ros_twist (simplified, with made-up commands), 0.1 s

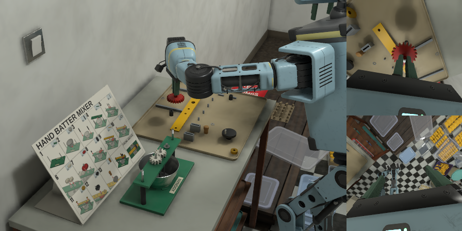R 383 -347 346, 0 0 -100, 0 -100 0, 110. L 556 366 122, 1 -1 -100, 95 -31 1, 8. Base. Camera -730 1453 1067, 65 -54 -53, -64 -77 1

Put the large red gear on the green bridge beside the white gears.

right_twist: {linear: {x: 0.000, y: 0.000, z: 0.000}, angular: {x: 0.00, y: 0.00, z: 0.00}}
right_gripper: {position: 0.110}
left_twist: {linear: {x: -0.136, y: 0.139, z: 0.057}, angular: {x: 0.02, y: 0.01, z: -1.20}}
left_gripper: {position: 0.000}
cmd_vel: {linear: {x: 0.000, y: 0.000}, angular: {z: 0.00}}
